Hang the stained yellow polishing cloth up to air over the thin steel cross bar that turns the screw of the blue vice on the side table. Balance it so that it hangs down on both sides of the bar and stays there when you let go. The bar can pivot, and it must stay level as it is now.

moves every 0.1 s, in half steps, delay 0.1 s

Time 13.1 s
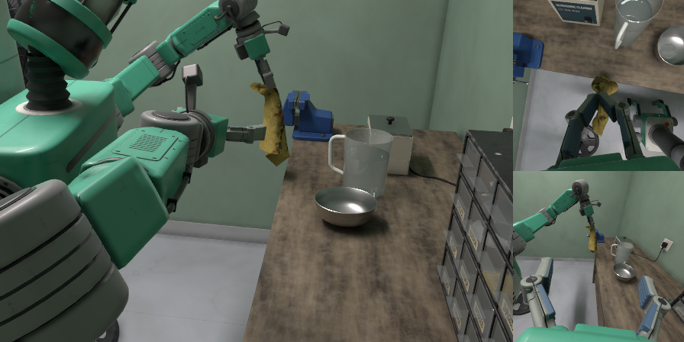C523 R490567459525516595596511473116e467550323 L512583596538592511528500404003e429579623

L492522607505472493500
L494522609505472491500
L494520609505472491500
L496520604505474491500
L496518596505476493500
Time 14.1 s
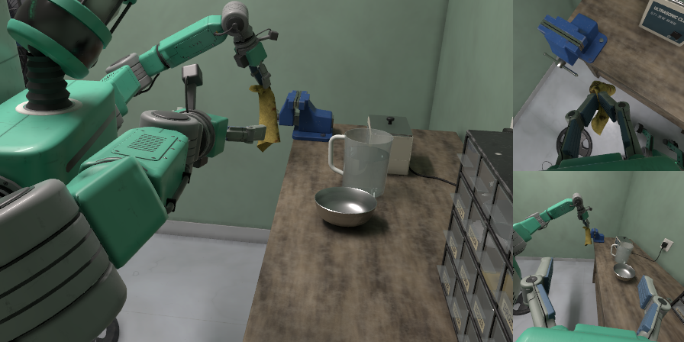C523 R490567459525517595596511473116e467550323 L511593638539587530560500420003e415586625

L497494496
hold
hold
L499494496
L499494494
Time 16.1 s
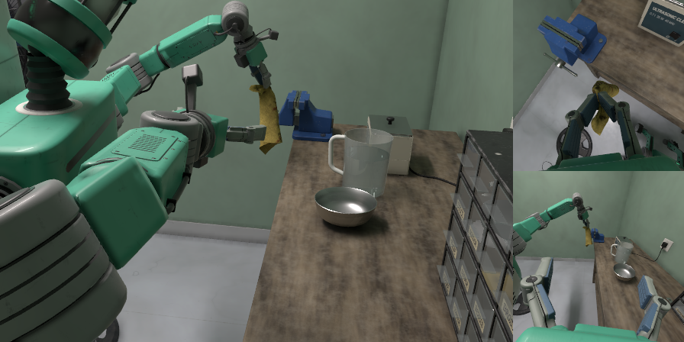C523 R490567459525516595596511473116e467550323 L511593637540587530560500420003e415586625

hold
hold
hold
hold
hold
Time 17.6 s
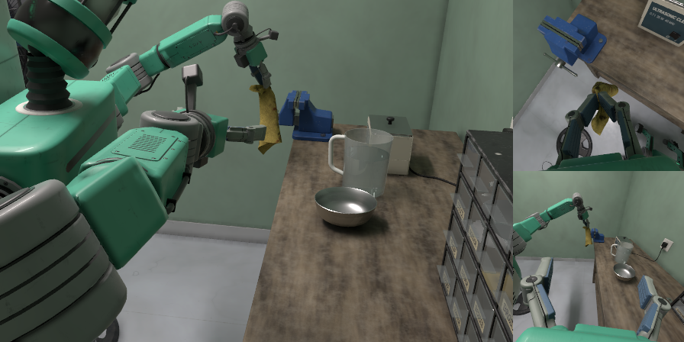C523 R490567459525516595596511473116e467550323 L511593637540587530560500420003e415586625

hold
hold
hold
hold
hold
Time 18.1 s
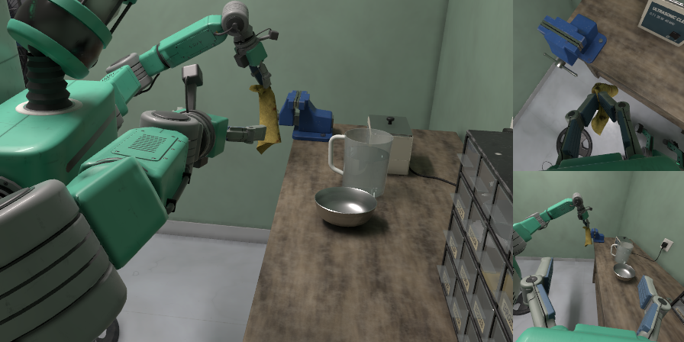C523 R490567459525516595596511473116e467550323 L511593637540587530560500420003e415586625

hold
hold
hold
hold
hold
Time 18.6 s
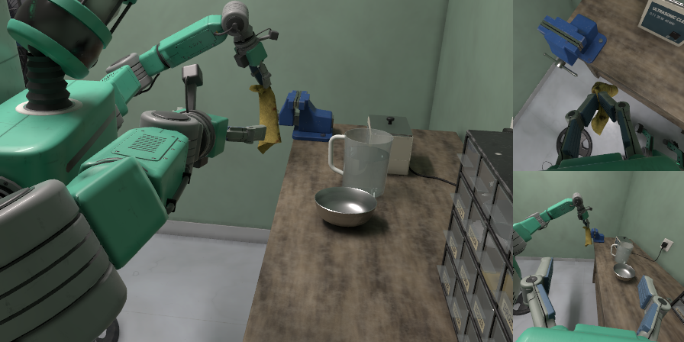C523 R490567459525516595596511473116e467550323 L511593637540587530560500420003e415586625

hold
hold
hold
hold
L502514512498492500500
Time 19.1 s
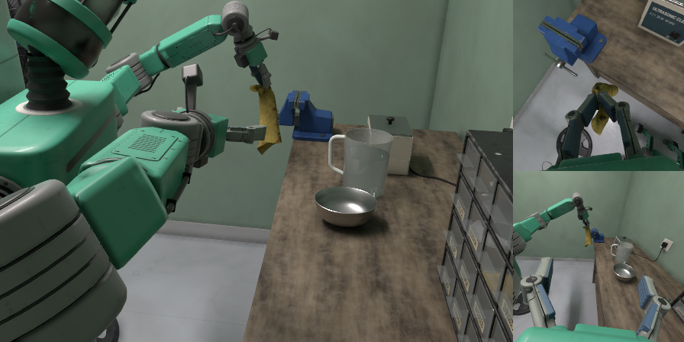C523 R490567459525516595596511473116e467550323 L511593637540587530560500420003e415586625

L509534527494482503500
L525544538495476505500
L538542544495476505500
L552530544495478505500
L556516543496480503500
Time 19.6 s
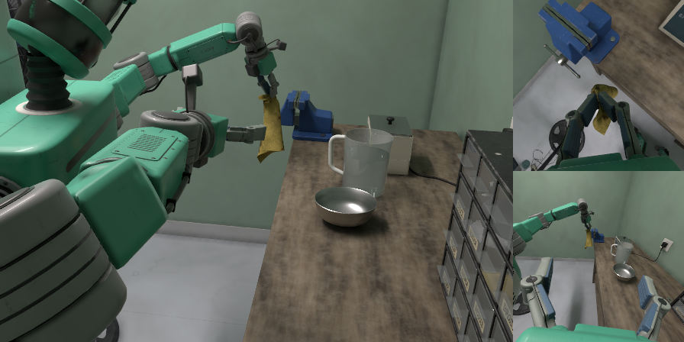C523 R490567459525517595596511473116e467550323 L519603648530590531574499432003e423584624

L551506548498486502500
L541500560500490500500e559494492
L526496571e549496489
L515498575
L505494576
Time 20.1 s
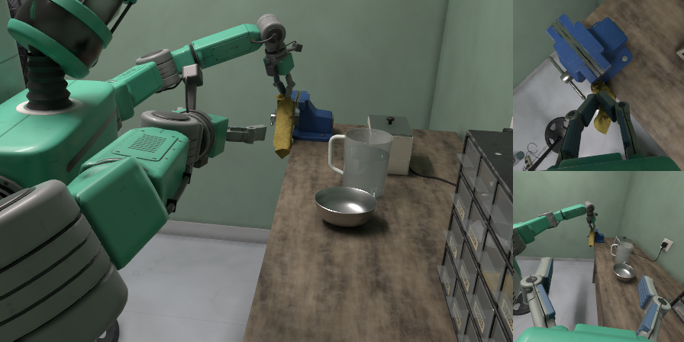C523 R490567459525517595596511473116e467550323 L529605664526591532579499439003e437581622

L495496574
L480500570504500497500
L465504567506500497500
L452512561506500497500
L444518552506500497500
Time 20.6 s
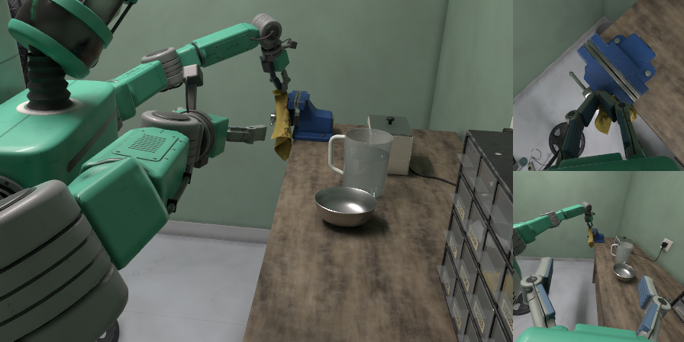C523 R490567459525516595596511473116e467550323 L523607683527590534579499438003e438581622

L443532536505502495500
L445544522505504495500
L447552511505506495500
L450556507503508495500
L456560502503508495500
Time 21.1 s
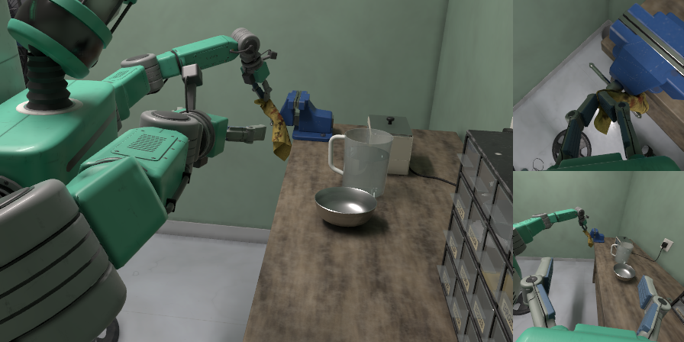C523 R490567459525516595596511473116e466550323 L509620689532587537576499435003e420586625

L463564498505510495500
L473568495505512495500
L483570493505514495500
L500570490505514495500
L516566485505512495500
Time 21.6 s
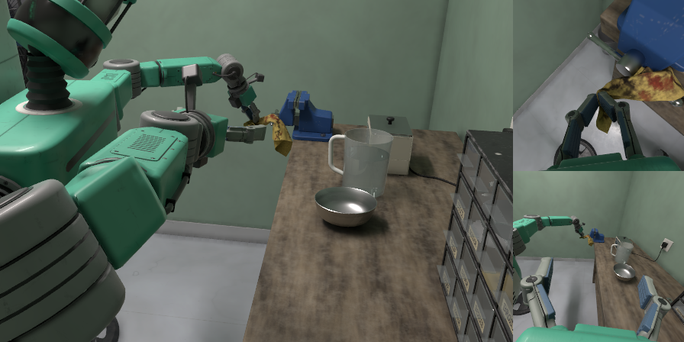C523 R490567459525516595596511473116e466550323 L504639688540584537569500427003e409589624

L524556486503510495500
L524542488503508495500
L513522492
hold
hold
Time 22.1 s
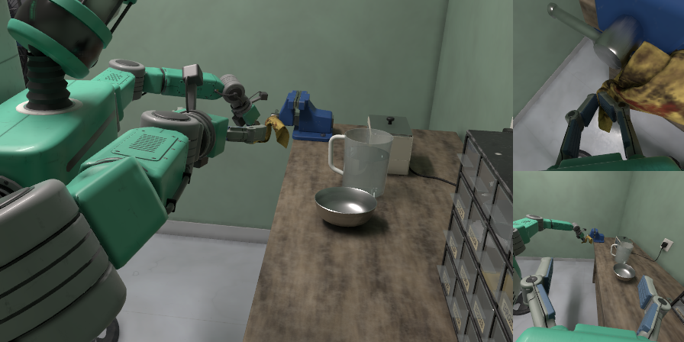C523 R490567459525517595596511473116e466550323 L509649686544582537565500424003e412589625

hold
L500496498
hold
L499496496500500500537
hold
L498494498
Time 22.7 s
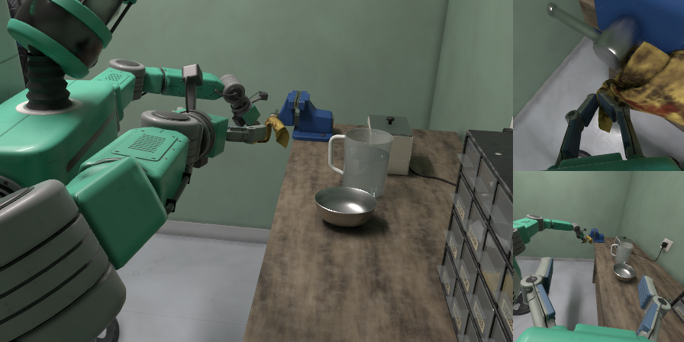C523 R490567459525516595596511473116e466550323 L509649686544582537565499424003e412589625

hold
hold
hold
L495494497
L481488493500502500500
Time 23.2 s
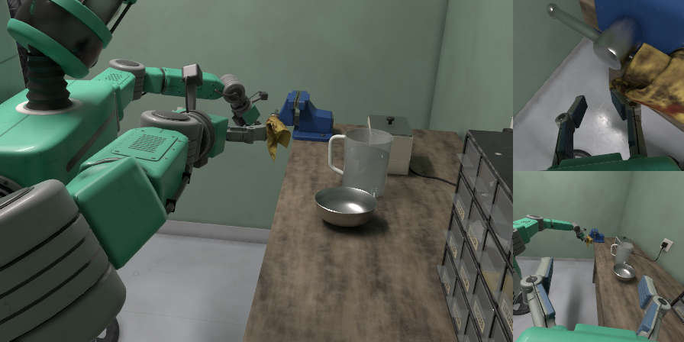C523 R490567459525516595596511473116e466550323 L509649686544582537565499424041e412589625

L459478489e461494499
L436464483498502502500e438492496
L425452478498502502540e427494490
L429432478496504503500e433500489
L441414478496504503500e448496491
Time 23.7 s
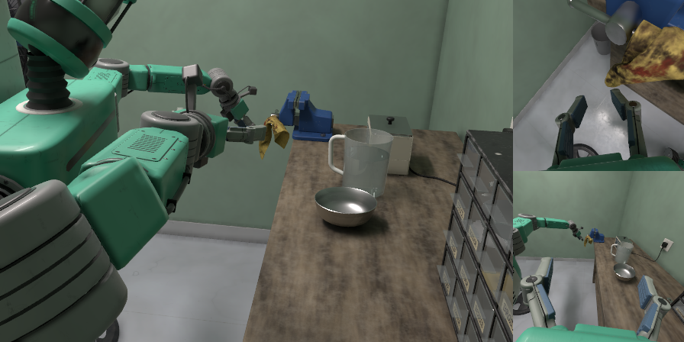C523 R490567459525516595596511473116e467550323 L495641683544583536563500423041e396588622

L456408479497506505500
L466410481
L477422486498504502500
L482440491498504502500
L489466494
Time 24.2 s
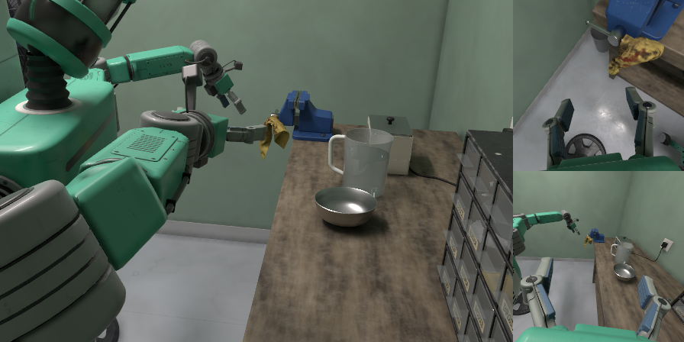C523 R490567459525516595596511473116e467550323 L486620679543584532560500420081e389587621

L495486497
hold
hold
hold
hold
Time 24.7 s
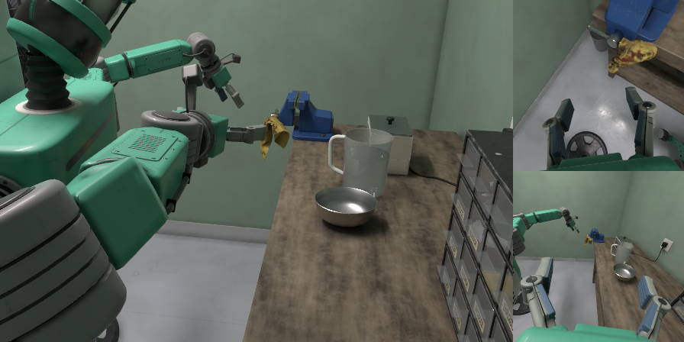C523 R490567459525516595596511473116e467550323 L485618679543585532560500420081e389587621

hold
hold
hold
hold
hold
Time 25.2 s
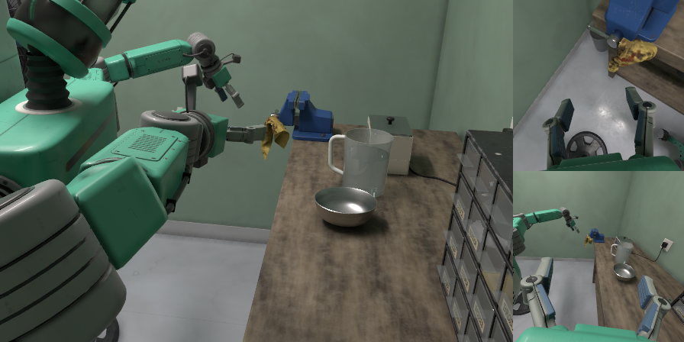C523 R490567459525516595596511473116e467550323 L485618679543585532560500420081e389587621

hold
hold
hold
hold
hold
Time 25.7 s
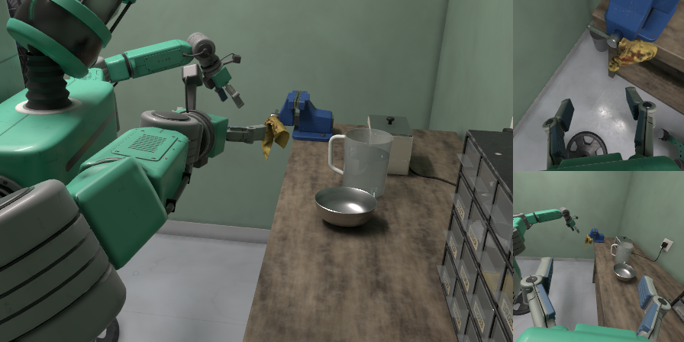C523 R490567459525516595596511473116e467550323 L485618679543585532560500420081e389587621

hold
hold
hold
hold
hold
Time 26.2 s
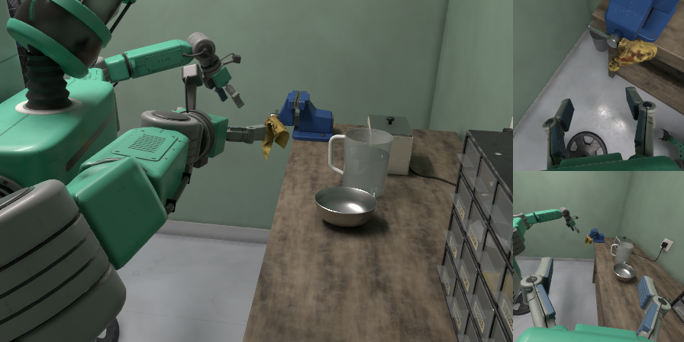C523 R490567459525516595596511473116e467550323 L485618679543585532560500420081e389587621

hold
hold
hold
hold
hold
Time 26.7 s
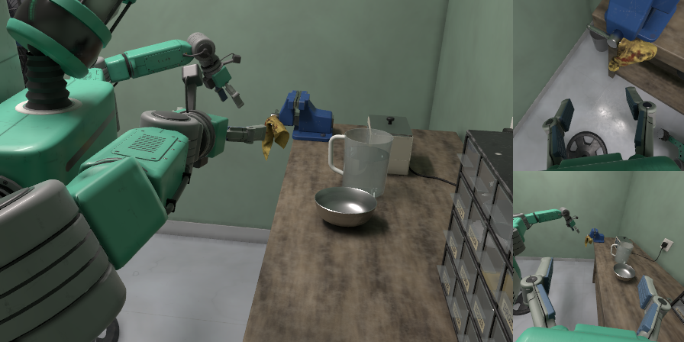C523 R490567459525516595596511473116e467550323 L485618679543585532560500420081e389587621

done
